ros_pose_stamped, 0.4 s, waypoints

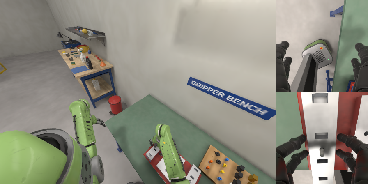R 414 -22 110, 1 0 -100, -50 -86 0, 60, tips 18 -38 146, 18 38 147, -18 38 146, -18 -38 146. L 325 443 244, 0 0 -100, 87 -50 0, 126, tips 18 74 147, 18 -74 147, -18 -74 147, -18 74 147. Base. Camera 113 29 886, 72 25 -64, 33 -94 0
right_pose: {position: {x: 0.4141, y: -0.0225, z: 0.1105}, orientation: {x: -0.966, y: 0.260, z: -0.003, w: 0.000}}
right_gripper: {position: 0.0600}
right_thumb: {thumb_x: 0.0182, thumb_y: -0.0382, thumb_z: 0.1460}
right_index: {index_x: 0.0184, index_y: 0.0378, index_z: 0.1467}
right_middle: {middle_x: -0.0184, middle_y: 0.0381, middle_z: 0.1465}
right_ring: {ring_x: -0.0184, ring_y: -0.0379, ring_z: 0.1463}
left_pose: {position: {x: 0.3255, y: 0.4435, z: 0.2443}, orientation: {x: -0.865, y: -0.501, z: -0.001, w: 0.001}}
left_gripper: {position: 0.1261}
left_thumb: {thumb_x: 0.0184, thumb_y: 0.0740, thumb_z: 0.1466}
left_index: {index_x: 0.0184, index_y: -0.0741, index_z: 0.1465}
left_middle: {middle_x: -0.0184, middle_y: -0.0740, middle_z: 0.1465}
left_ring: {ring_x: -0.0184, ring_y: 0.0741, ring_z: 0.1465}
base: {forward: 0.0000, left: 0.0000, turn_left: 0.000}

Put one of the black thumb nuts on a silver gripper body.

right_pose: {position: {x: 0.4218, y: -0.0476, z: 0.1608}, orientation: {x: -0.966, y: 0.260, z: -0.003, w: 0.000}}
right_gripper: {position: 0.0645}
right_thumb: {thumb_x: 0.0182, thumb_y: -0.0399, thumb_z: 0.1470}
right_index: {index_x: 0.0184, index_y: 0.0406, index_z: 0.1466}
right_middle: {middle_x: -0.0184, middle_y: 0.0397, middle_z: 0.1465}
right_ring: {ring_x: -0.0184, ring_y: -0.0410, ring_z: 0.1462}
left_pose: {position: {x: 0.3253, y: 0.4435, z: 0.2445}, orientation: {x: -0.865, y: -0.501, z: -0.001, w: 0.001}}
base: {forward: 0.0001, left: 0.0001, turn_left: 0.000}
